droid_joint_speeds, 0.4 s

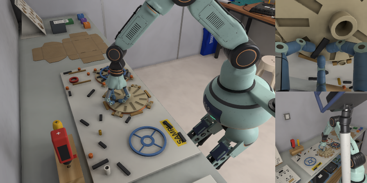R joints 17 33 99 17 35 -126, 493 -131 24, 11 9 -99, -11 99 8, 24, tips 0 -21 133, 17 10 132, -17 10 132. Torso joints 224. Base. Camera 644 650 678, -25 -76 -60, -95 32 0

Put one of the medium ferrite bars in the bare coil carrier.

[0.00, -0.03, 0.00, -0.01, 0.03, 0.01, 0.80, 0.000, 0.000, 0.000, 0.002, 0.001, 0.000, -0.003, 0.001, 0.000, 0.000, 0.000, 0.000, 0.000]
